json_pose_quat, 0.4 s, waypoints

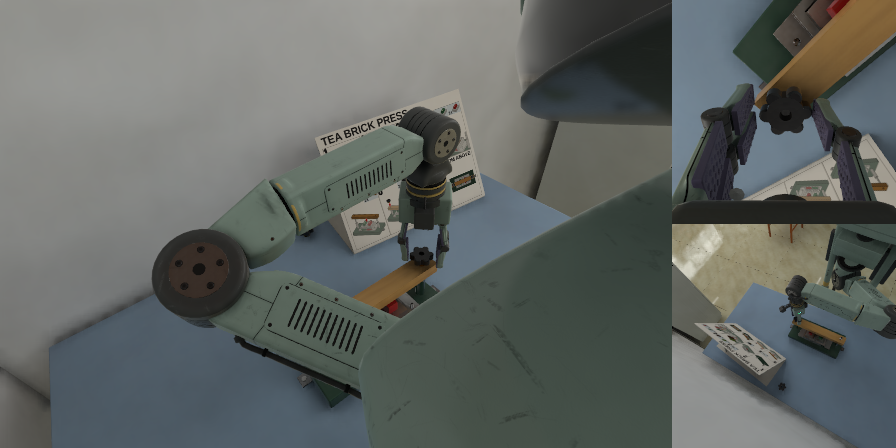R 522 -98 153, -1 0 -100, 61 79 0, 51. Base. Camera 130 206 665, 71 -26 -65, -43 -89 -12
{"arm": {"position": [0.522, -0.098, 0.153], "rotation": [0.003, -0.321, -0.947, 0.001], "gripper": 0.051}, "base": [0.000, 0.000, 0.000]}

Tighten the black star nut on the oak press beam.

{"arm": {"position": [0.521, -0.098, 0.152], "rotation": [0.001, -0.025, -1.000, -0.001], "gripper": 0.031}}
